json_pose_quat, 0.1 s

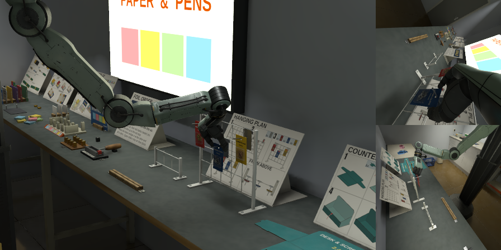R 696 -218 219, 49 -5 -87, 8 100 -2, 38, tips 19 16 149, 19 95 150, 8 52 85, -13 49 75. Base. Camera -641 -1647 796, 62 74 -25, 77 -64 1
{"arm": {"position": [0.696, -0.218, 0.219], "rotation": [0.252, 0.035, 0.967, -0.018], "gripper": 0.038, "thumb": [0.019, 0.016, 0.149], "index": [0.019, 0.095, 0.150], "middle": [0.008, 0.052, 0.085], "ring": [-0.013, 0.049, 0.075]}, "base": [0.000, 0.000, 0.000]}

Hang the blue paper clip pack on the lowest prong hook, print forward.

{"arm": {"position": [0.691, -0.218, 0.220], "rotation": [0.258, 0.034, 0.965, -0.020], "gripper": 0.050, "thumb": [0.019, 0.008, 0.149], "index": [0.019, 0.104, 0.150], "middle": [0.008, 0.052, 0.088], "ring": [-0.013, 0.049, 0.078]}}
